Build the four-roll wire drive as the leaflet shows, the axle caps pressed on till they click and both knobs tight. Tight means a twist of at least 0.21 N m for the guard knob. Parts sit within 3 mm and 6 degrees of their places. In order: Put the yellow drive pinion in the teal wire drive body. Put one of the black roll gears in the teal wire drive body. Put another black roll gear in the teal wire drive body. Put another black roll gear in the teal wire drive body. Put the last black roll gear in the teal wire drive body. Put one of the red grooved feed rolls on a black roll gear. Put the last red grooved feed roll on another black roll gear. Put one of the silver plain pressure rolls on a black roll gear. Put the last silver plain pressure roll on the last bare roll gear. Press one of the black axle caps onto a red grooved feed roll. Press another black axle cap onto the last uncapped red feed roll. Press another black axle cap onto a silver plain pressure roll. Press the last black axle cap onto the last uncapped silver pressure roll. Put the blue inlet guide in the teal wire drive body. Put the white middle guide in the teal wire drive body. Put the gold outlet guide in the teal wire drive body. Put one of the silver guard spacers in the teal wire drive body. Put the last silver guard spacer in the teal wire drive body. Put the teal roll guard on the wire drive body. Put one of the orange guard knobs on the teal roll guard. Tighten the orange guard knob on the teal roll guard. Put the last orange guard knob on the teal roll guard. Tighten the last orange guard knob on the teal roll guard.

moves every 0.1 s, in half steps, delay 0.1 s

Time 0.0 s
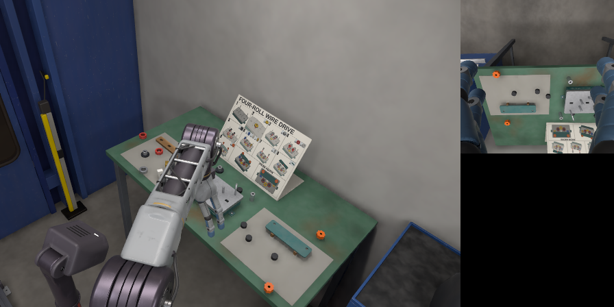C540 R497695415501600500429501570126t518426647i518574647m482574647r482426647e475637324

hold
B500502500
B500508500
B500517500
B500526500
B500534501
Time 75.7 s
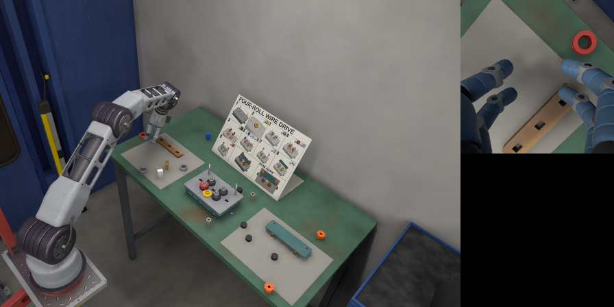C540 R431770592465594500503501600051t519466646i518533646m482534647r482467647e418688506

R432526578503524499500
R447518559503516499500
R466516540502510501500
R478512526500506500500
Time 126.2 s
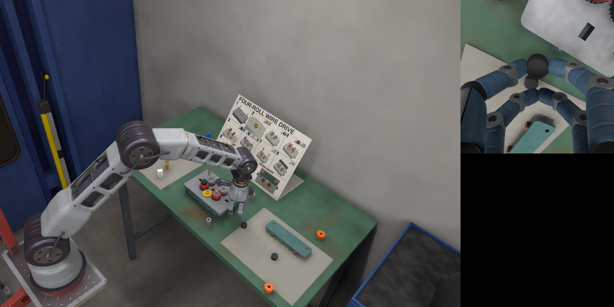C540 R530767485501600499525500597019t519484647i518518646m482506644r482495643e451668451

R436466575501512503500
R450474558502508501500
R465484539500504500500
R481496521
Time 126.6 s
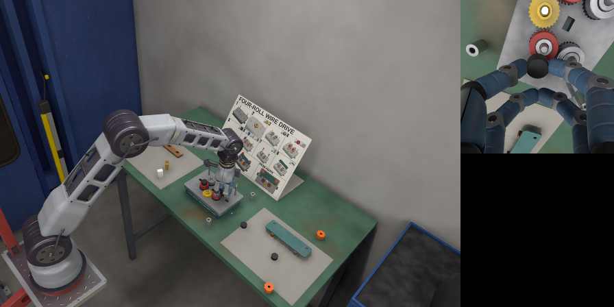C540 R518761499500600500532500595019t519484647i518518646m482506644r482495643e442663456

R490504512501502503500
R497504505502502501500
hold
hold
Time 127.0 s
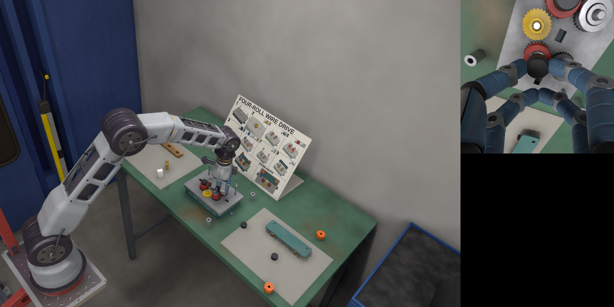C540 R516761501500600500533500594019t519484647i518518646m482506644r482495643e441663457

hold
R501502498t500523489i500467483m500476486r500523486
R501506498t500531482i500457473m500467476r500533476
R499510497m500466476
R498512499t500531482i500456472m500466475r500533475
R500512500
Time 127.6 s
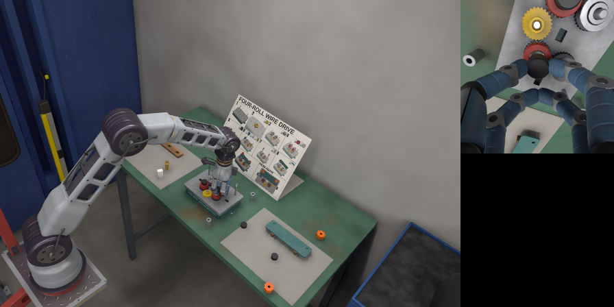C540 R516762501500600500533500594017t519485646i518518646m482506643r482496643e441663457

R500510500
R500510500
R500510500
R500512500
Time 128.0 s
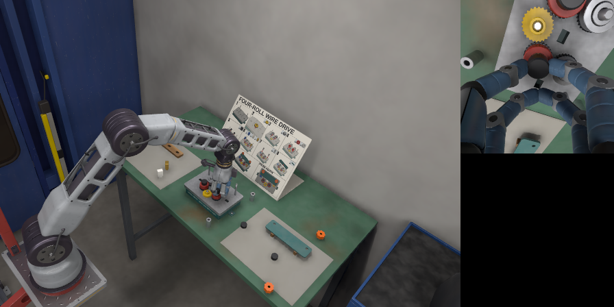C540 R516764501500600500533500594017t519485646i518518646m482506643r482496643e442663458

R500510500
R500512500
R500514500
R500518500
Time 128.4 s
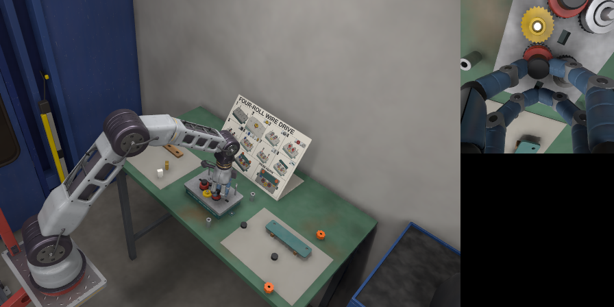C540 R516766501500600500533500594017t519485646i518518646m482506643r482496643e442664458

R500520500
R500522500
R500500500
hold
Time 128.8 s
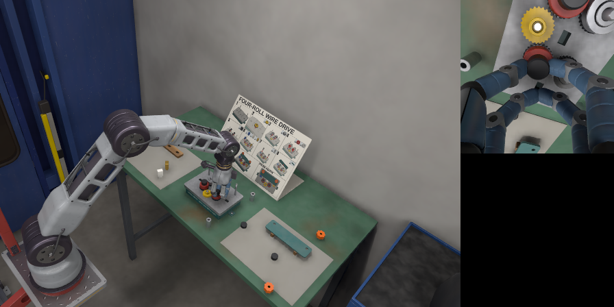C540 R516766501500600501533499594017t519485645i518518646m482506643r482496643e442664458

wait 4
R500500500500500500500
hold
hold
hold
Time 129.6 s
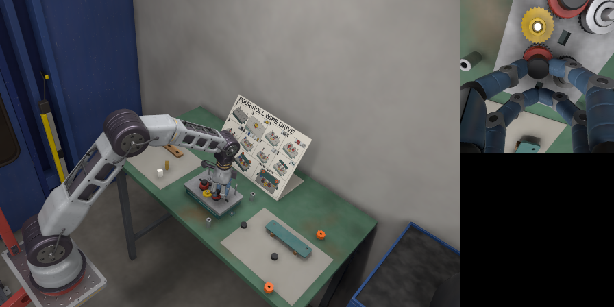C540 R516766501500600500533500594017t519485646i518518646m482506644r482496643e442664458

Rt500520491i500471486m500478487r500522487
R500502500t500503499i500494499m500496499r500504499
R500502500498500499500t500499500i500500501m500501500r500499500
Ri500501500m500501500r500498500
Rt500500499m500501499
Rt500500499i500500499m500501499r500499499
Rt500496500i500503500m500504500r500497500
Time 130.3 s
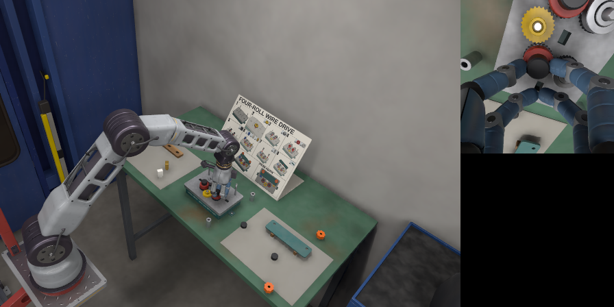C540 R516766501500600500533500594022t519482646i518520646m482508644r482494644e442664458

Rt500494501i500505500m500510502r500490502
Rt500494501i500505500m500511502r500487502
Rt500497501i500502500m500509502r500489502
Rt500501500i500499500m500506501r500492501
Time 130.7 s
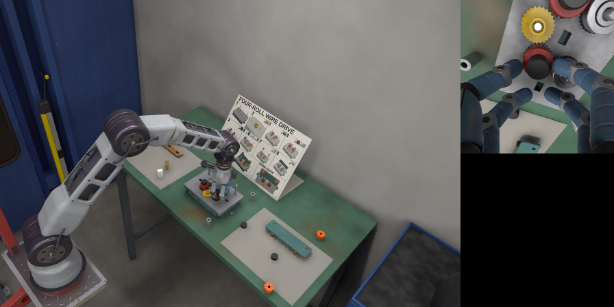C540 R516766501500600500533500594032t519477646i518525646m482517645r482484645e442664458

Rr500496501
hold
Ri500498500
R500498500
hold
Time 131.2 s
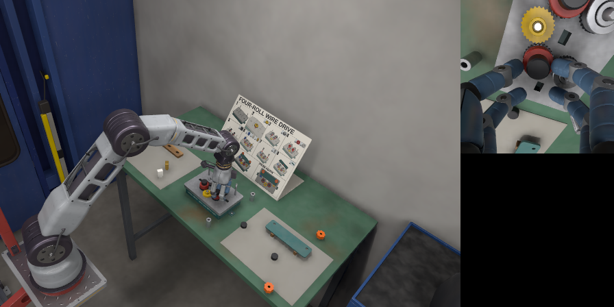C540 R516766501500600500533500594029t519478646i518523646m482521646r482479646e442664458

hold
hold
R503480499500498500500t500496500i500503500m500504500r500496500
R509460494500494500500t500494500i500506500m500506500r500494500
R533448476500480500500i500505500
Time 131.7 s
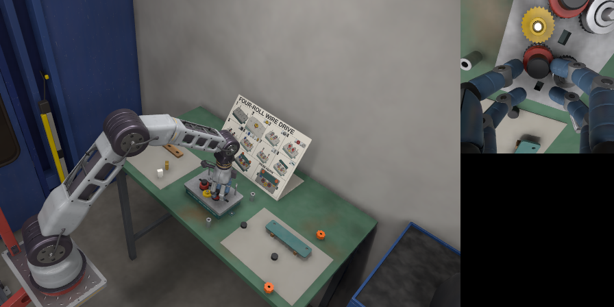C540 R516765501500600500533500594029t519478646i518522646m482522646r482478646e442663458

R556456458500466500500
R579488442500448500500
R589524434500436500500
R592556433500436500500
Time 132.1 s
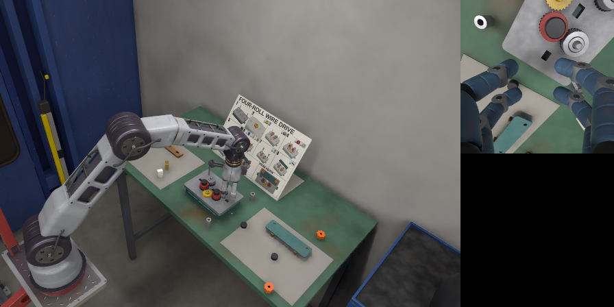C540 R526756493500600500511500599039t519472646i518527646m482527646r482473646e445665454

R581566438500444500500
R558570455500462500500
R536564471501478498500
R518548488499490497500
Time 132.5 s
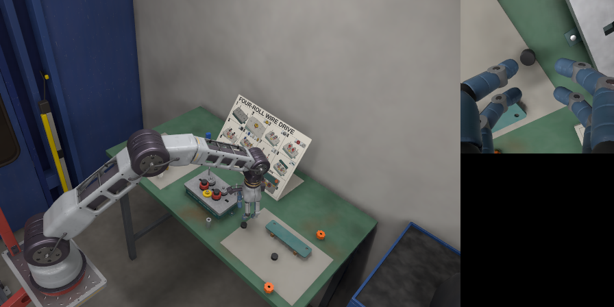C540 R542769481499600500472500596039t519472646i518527646m482527646r482473646e459676451

R506534494499494497500
R500516500
R500506500500500500500
hold
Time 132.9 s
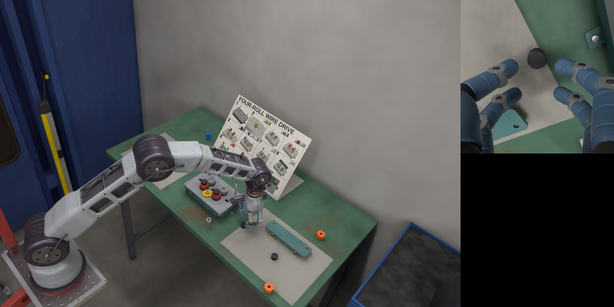C540 R544777479500600500467500594039t519472646i518527646m482527646r482473646e461679450

hold
R500508500t500501500i500499500m500499500r500501500
R502518501
R502524501t500505499i500493499m500493499r500507499
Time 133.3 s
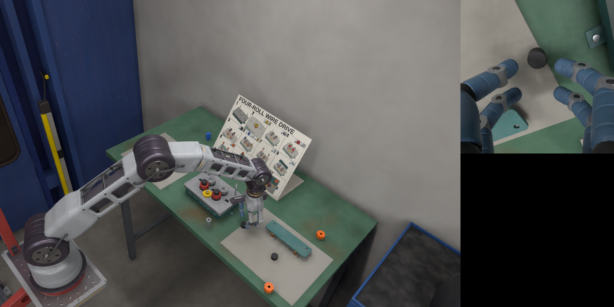C540 R544777479500600500467500594039t519472646i518527646m482527646r482473646e462680451

R500524500t500501500i500499500m500500501r500501500
R500520500t500501500i500498500m500499500r500501500
R500514500t500506499i500491498m500491498r500509498
Rt500500501i500501500m500499500r500500501
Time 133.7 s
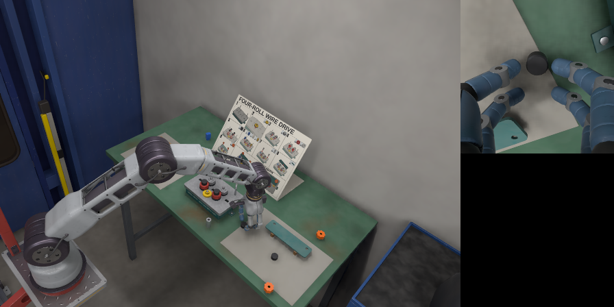C540 R545782479500600500467500594033t519475646i518524646m482525647r482476646e463681451

R500502500t500502500i500497500m500496500r500503500
Rt500497501i500505501m500505501r500495501
Ri500503501
Rt500501501i500500501m500499501r500501501
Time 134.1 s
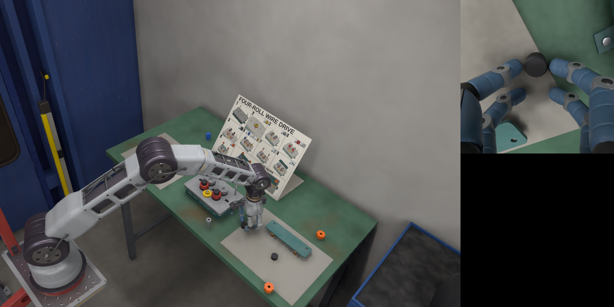C540 R545783479500600500467500594030t519476646i518522646m482522646r482478646e463682451

Rt500505500i500496500m500496500r500504500
Ri500495500
Rt500506500i500495500m500495500r500505500
Rt500505500i500495500m500495500r500505500
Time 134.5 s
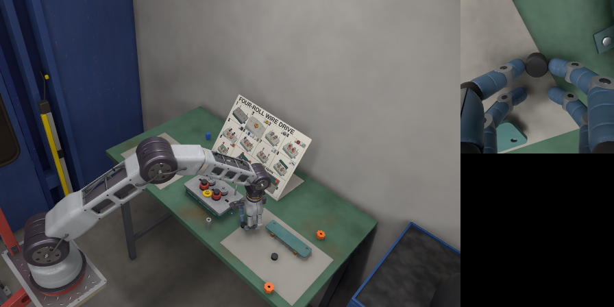C540 R545783479500600500467500594024t519480647i518520647m482520646r482480646e463682451

Rt499500500i500499500
Ri500500499m500495500r500505500
Rt500499499m500495500r500505500
Rm500495500r500505500
